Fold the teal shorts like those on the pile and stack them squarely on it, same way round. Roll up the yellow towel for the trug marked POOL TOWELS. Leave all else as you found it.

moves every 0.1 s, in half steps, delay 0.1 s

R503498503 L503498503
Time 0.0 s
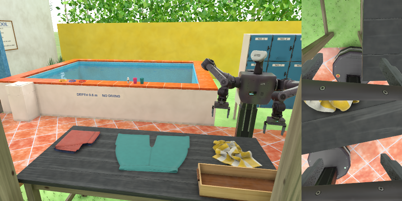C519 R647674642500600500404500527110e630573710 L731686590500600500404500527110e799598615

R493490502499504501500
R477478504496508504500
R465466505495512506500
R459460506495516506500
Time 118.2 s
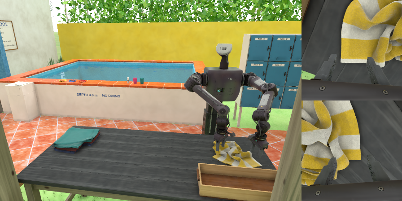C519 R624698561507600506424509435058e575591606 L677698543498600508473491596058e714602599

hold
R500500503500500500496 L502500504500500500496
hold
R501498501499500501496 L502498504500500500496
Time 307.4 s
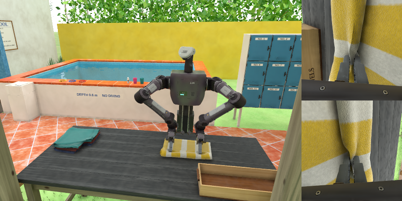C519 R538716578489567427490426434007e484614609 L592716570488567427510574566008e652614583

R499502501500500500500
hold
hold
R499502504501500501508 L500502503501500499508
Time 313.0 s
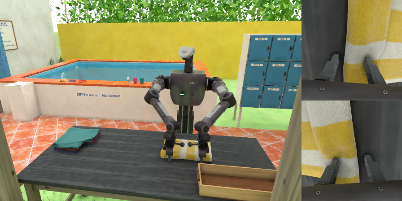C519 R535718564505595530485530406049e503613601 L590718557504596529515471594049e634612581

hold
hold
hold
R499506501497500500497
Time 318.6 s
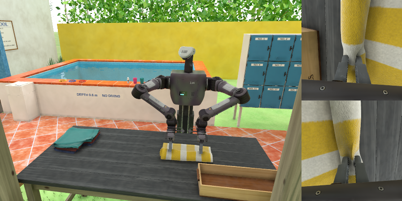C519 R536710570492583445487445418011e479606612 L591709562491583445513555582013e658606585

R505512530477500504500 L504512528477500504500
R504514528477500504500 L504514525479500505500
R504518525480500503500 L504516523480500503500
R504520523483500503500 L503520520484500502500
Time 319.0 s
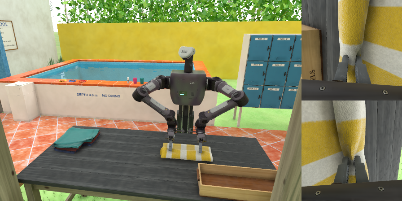C519 R537712576490573432489431428011e481611611 L591712567489573432511569572013e656611584

R502520518487500502500 L505520515487500502500
R500512511493500502500 L503512508492500500500
hold
hold
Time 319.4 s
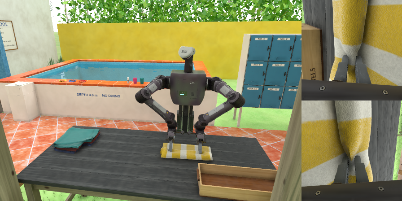C519 R537715578488566426490425435011e486614608 L592715570488566426510575565013e649613583

hold
R502506504503500500510 L502504504503500500510
R502506507503500500517 L502504504503500500517
R500502503 L501500501
R500498500503500500518 L501496499503500500518
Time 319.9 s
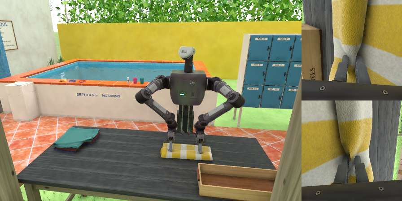C519 R538716579488566426490425435011e486614608 L592716570488566426510575565013e649614583

R500494494 L500492494
R500494497 L498494496
L499496499
R502496504 L500496506
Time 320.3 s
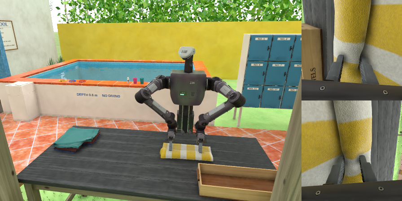C519 R537715578488567426490426434029e485614609 L592715569488567427510574566031e650613583

R502498516 L502496516
R504498528503500500500 L505498527
R505496532504500498500 L505496532503500500500
R507494531507500498504 L503494532507500498504
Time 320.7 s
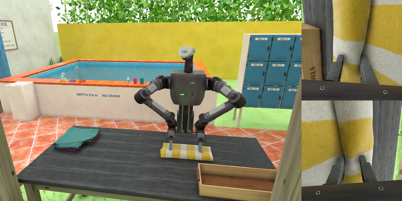C519 R538715581488568427490426433029e483616610 L592714572488567427510574566031e652614583

R507484525514500500500 L501484528514500497500e553534522
R506474520523500496506e445538553 L501474523523500496506e571544536
R502470510524500495500e459532547 L500470508525500496500e564542537
R500470500523500496500e477524530 L503472497525500496500e535526524
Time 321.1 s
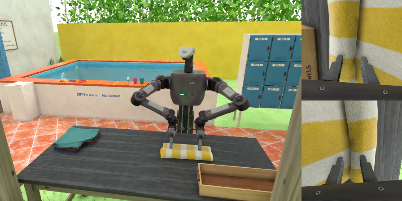C519 R539711586490575435488434425035e474623619 L593711578490575435512566574037e663622589

R497472494525500496500 L501472493524500495500e510508507
R498472490525500496504 L498472490524500495504e497488494
R497474489525500496500e502470486 L498474490525500496500e493468490
R498478490527500498503e504458481 L498478490525500496500e491456483
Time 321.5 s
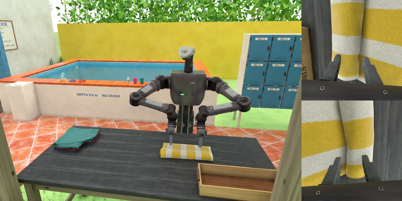C519 R539705585493587450487450415039e471624622 L593705577492586450514550585041e668624591

R500484489525500496500e506456481 L498486490525500496500e488454486
R500492489525500496500e508458483 L498492487527500495504e485458486
R498498484525500496500e511462483 L498498484527500495500e485462486
R498500482525500496504e514468483 L497500483525500496500e481468488
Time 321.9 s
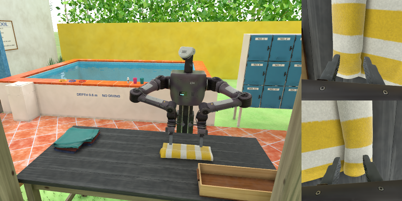C519 R538702582495595469485468406042e472615618 L593702574495595469515532594045e666614588

R497500480525500496500e515480484 L497500480525500496500e480478489
R496500477525500496500e519482482 L496500477525500496504e476482488
R495500473525500496500e525486479 L496502475523500496500
R496502472523500496504e530490476 L496502472523500496500
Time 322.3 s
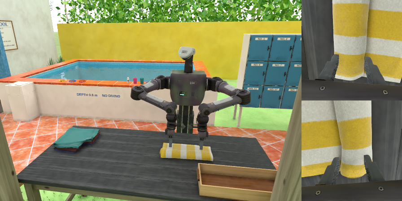C519 R537702577498599488485488402046e476609615 L592702569498599488515512598049e661609586

R496502472523500496500e535492475 L496502472523500496500e463494487
R495502473523500496500e537488475 L495502473523500496503e451484485
R495502473520500497500e543484472 L495504473520500497500e449480485
R496502475516500498500e543482475 L496502475516500498500e451482487
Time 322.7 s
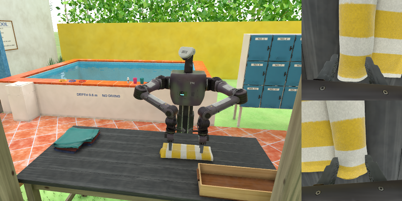C519 R536703571501600506485506401050e483607610 L591703562501600506516494599052e654606583

R498502487510500498500e529490483 L500500486510500498500e466492493
R500498497 Le486498495
hold
hold
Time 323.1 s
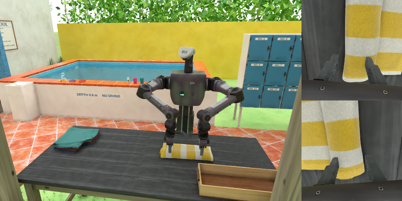C519 R536704567502599515485515402050e488604607 L590703558502599514516486598052e647604582

R500508500508500500500e525502485 L502508504508498500500
R500516494518500498500e547502479 L500516506518498498497e457508496
R500520492520500497500e554510477 L500520506520500497500e452506493
R500518494517500497500 L500518503517502497500e450508497
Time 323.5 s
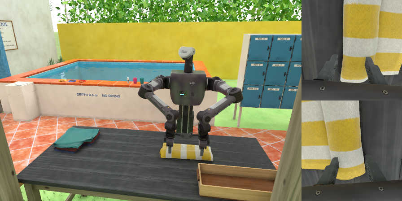C519 R536705566503598521485521403050e493604604 L590705559503598521515479597052e644605581

R499518499513500498500 L502518507514500497500e456510497
R499518501510500498500 L502516507510500498500e465510500
R499518504 L502516504
R502518504 L500520503
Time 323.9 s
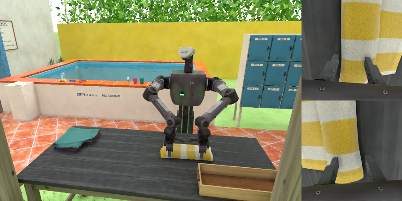C519 R535710565505595532486532406050e501608601 L590710559505595532515468594049e636606581

R500522503 L502522504500500500500
R500524503 L502524504
R500524503 L500524503
R499524501 L500524503
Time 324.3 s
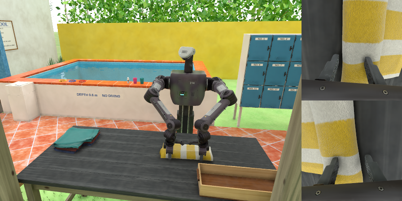C519 R536715565505595532486533407050e503611601 L590715560505595532515467593049e634609581

R499516504 L501516501
hold
R499506501499500501494 L500506503500500500494
hold
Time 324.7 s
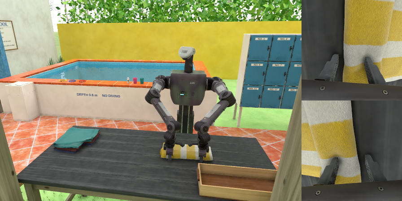C519 R536717565506594532486533407051e504613601 L590717560505594533515467593050e633611581

hold
L501506501497500500500
R497506503497500500497
R497506500
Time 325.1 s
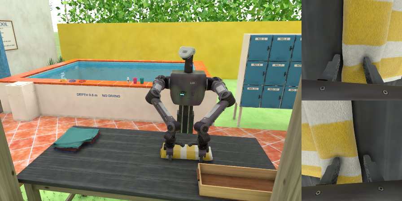C519 R536717565505594533486533407045e505613601 L590717560505594533514466593044e632611581

R497506500499500501494 L500506500497500500494
R497504503 L501506501
R499502504497500500494 L503504503497500500494
R499502507 L503502506
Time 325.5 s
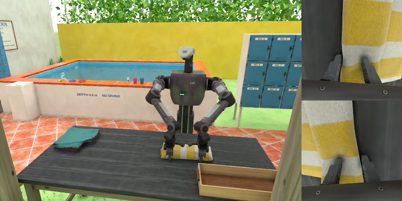C519 R536717566505594533485534407037e505613601 L590717560505594533514466593039e632611581

R499502507497500500494 L503502508497500500494
R500502508499500501500 L503502508
R500502508499500501494 L503502508497500500494
R500502511 L505502510
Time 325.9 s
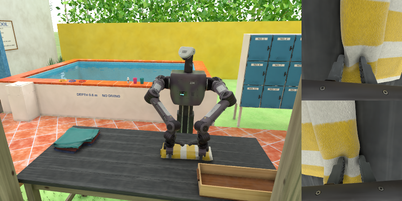C519 R536717566506594533485533407027e503612601 L590716561505594533514467593028e634611581

R500500511499500501494 L505502510500500500494
R500502511 L505502510500500500500
R499502510500500500494 L503504508499500499494
R500502508 L503504508
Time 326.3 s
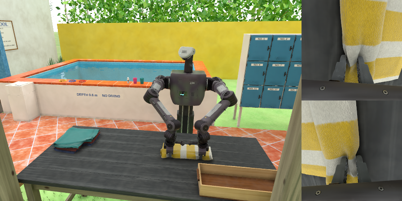C519 R536716568505594532485533407016e501612601 L590716562505594533514467593020e636610581

R500504506500500500496 L504504507500500500494
R500504506
R500504506499500501497
hold
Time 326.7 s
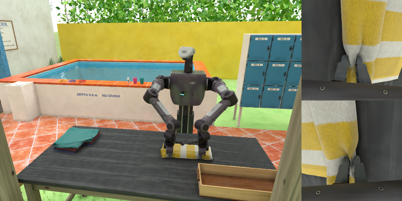C519 R536716568505594533485533407008e501612602 L590716562505595532514467593014e636610581

L504506507500500500495
hold
L504506504499500499504
hold
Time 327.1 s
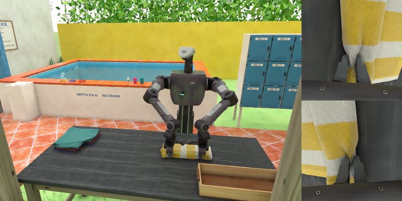C519 R536716568505595532485533407007e501612602 L590716563504595532515468593013e637610581

hold
R498498493494500500500 L504502493496500499500
R497494480490500502500 L501498479492500500500
R495494473487500502500 L499498469487500502500
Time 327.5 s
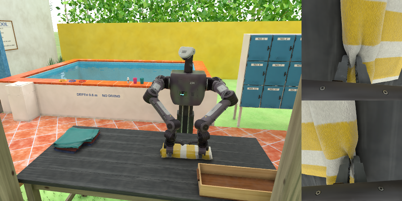C519 R536716567505595531485531406007e500611602 L590715562505595531515469594013e636610581

R495496468484500502500 L497498465483500503500
R493496466484500502500 L496498463482500502504
R493496466483500503500 L496498463482500502500
R493496466483500503500 L496498463483500503500
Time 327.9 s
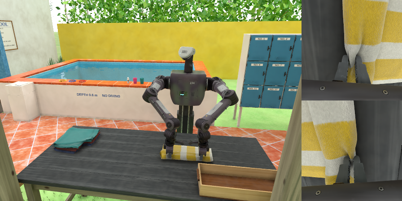C519 R535715560504598522485522404007e500610602 L589715555503598522515478596013e637608581

R496496469484500502500 L496498463484500502500
R496498472486500503500 L496498466484500502500
R495496476486500503500 L496496472484500502500
R497488492484500502500 L501486487482500502500e517482502
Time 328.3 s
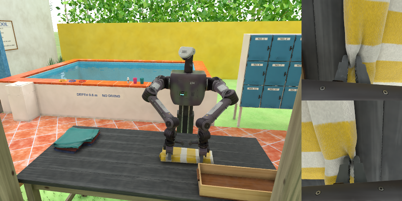C519 R534714553502599511484511402006e499609602 L588714547502599511515489598012e637608581

R500478508482500502500 L503478503480500503500
R502476516480500503500 L503476514480500503500
R502480518480500503500e469478512 L503480517479500502504
R503486520479500502500 L503486517477500504500
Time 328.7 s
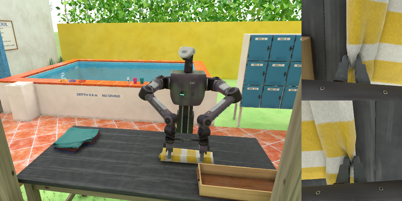C519 R534711553500600498484498401006e492606605 L588711546500600498515502599012e644603581

R504490523477500504500 L503490520477500504500
R504492525477500504500 L504492523477500504500
R505494527477498504500 L505492524477500504500
R504498528476498505500 L504494525476500505500
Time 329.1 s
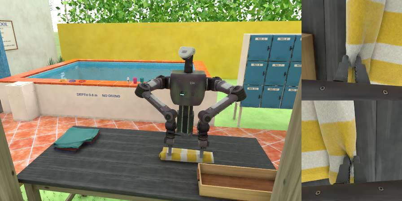C519 R534708557497598482484481403006e484603609 L589708550497598481515519597011e651601583

R504498528476500505500 L505498527475500504500
R504500531477500504500 L504500528475500504500
R505504532476500502500 L504502528476500502500e501504501
R505506532475500504500 L505504530476500502500e499506501
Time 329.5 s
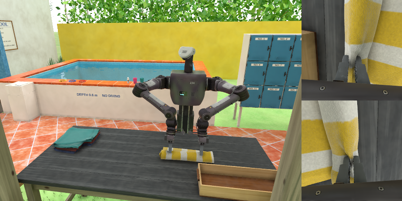C519 R535708563494593465486464408006e480603611 L590708556494593464514537592011e656602584

R504506531475500504500 L504504528476500505500e503512500
R504506531476500505500 L505508530476500505500
R505510532476500505500 L505510530475500504500e504536498
R507512531477500504500 L504510528476500502500e506546503
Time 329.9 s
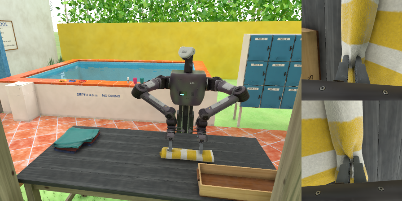C519 R536709570492585448487447416006e479606612 L591709562492585448513553584011e656604584

R505514530477500504500 L505514527477500504500
R504516528479500502500 L505516527479500505504
R502518527482500502500 L504516525482500502500
R502518521484500502500 L502518521484500502500
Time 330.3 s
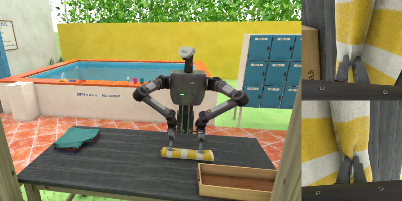C519 R537713577490575434488434426006e481611611 L592712568490575434511567574011e656611584

R505520518487500502500 L502520516487500502500
R502514510493500502500 L503514508493500502500
R500506506
hold
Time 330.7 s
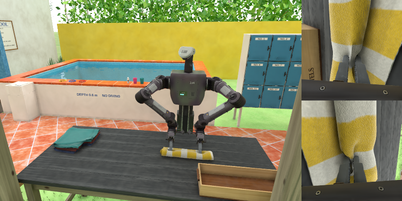C519 R538716580489568427489426433006e486614608 L592716571489568427510574567011e650614583

hold
L501502501
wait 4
R499504504503500500508 L502504504501500499510
R499504504503500500517 L502504504501500499517
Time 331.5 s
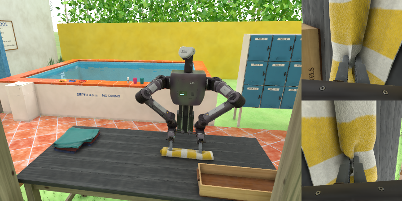C519 R538716580489567427489426433006e486614608 L592715571488567427510574567011e650614583

R499500501 L500500500
R498496496501500501511 L500498497503500500515
R498494496 L498494496
R500494497 L498494496
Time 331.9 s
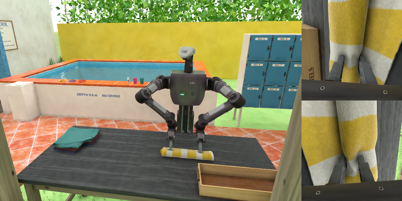C519 R538716580489568427489427433024e486614608 L592715571489568427511573567029e651614583

R501494499 L500494497
R500496503 L502496504
R502498516 L502496516
R505498527503500500500 L504498525
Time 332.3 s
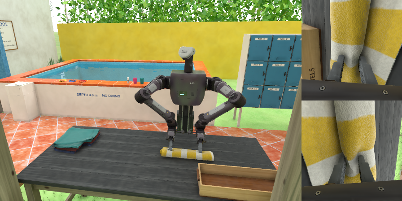C519 R538715579489568428489427433024e485614609 L592715571489568428511573567029e652613583

R507496531 L505498532503500500500
R505494530506500500504e488518510 L503494532507500498504
R507486528514500497500e466522528 L501484528516500498500
R506474522521500495507e444532551 L502476521521500498506e569540537
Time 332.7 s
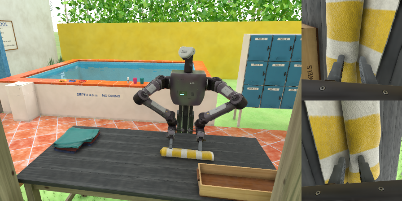C519 R538714585489570430489429431024e482618612 L593714577489570430511571569029e656618585

R502470510524500498500e454534550 L502470510523500496500e555542535
R499470499524500498503e476520529 L500470500524500495503e528528523
R498470493525500496500 L500470492524500495500e509506505
R498470490525500496503 L500470489524500495500e498486493
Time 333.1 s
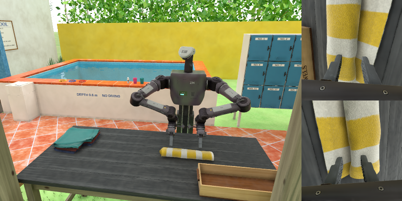C519 R539708588491582443488442419034e473625621 L593708579491582443513558581038e668626592

R498472487525500496500e500466489 L500474489525500496500e494468489
R498476490525500496503e504454484 L498478490525498496505e491456483
R498484490525500496500e508454486 L498484490525500496500e488456486
R498492487525500496503e508460486 L497492489527500495500e488460486
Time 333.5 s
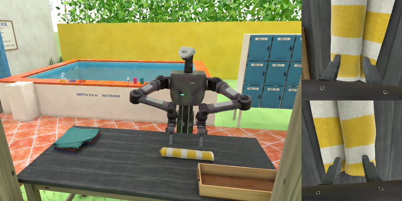C519 R538703585494592460486460409040e472618619 L593703576494591460514541590043e667620590

R499498483525500496500e509472487 L497498483525500496500e481464488
R497500480525500496503e512478487 L497500480525500496504e480462487
R496500477525500496500e514484485 L498500479525500496500e478468488
R498500476524500495500e519486482 L496500477524500495500e473476488
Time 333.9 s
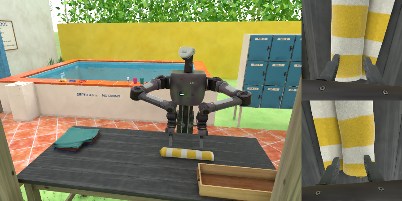C519 R538702581497598479485479403046e474611616 L592702572497598479515521597047e664611587

R496500475523500496500e523488481 L496502475523500496500e473484488
R495502473523500496504e529496478 L496502472523500496504
R496502472523500496500e533492476 L496502472523500496500
R496502472521500498500e539482473 L495502473521500498500
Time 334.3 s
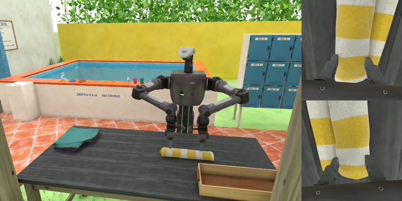C519 R537702575500600497485497401050e479608613 L591702566500600497515503599051e658607585

R496504472518500498500e543480472 L496504475518500498500e456488489
R496502475517502497500e542484476 L498502476517500497500e447474486
R495498485 L497496483510500498500
R497500497503500500503
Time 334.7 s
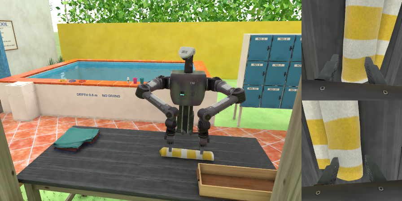C519 R536703568502599513485513402050e487604607 L590703560502599512515488598051e649604582

hold
R502498504
L501500501
hold
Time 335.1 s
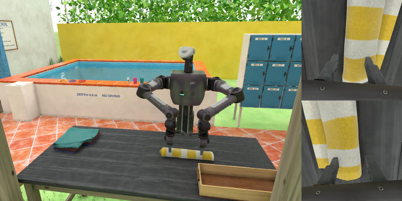C519 R536703568502599514485514402053e488604607 L590703559502599514515486598051e648604582

hold
hold
hold
R501506501510500498500 L502506504508500500500e479498496
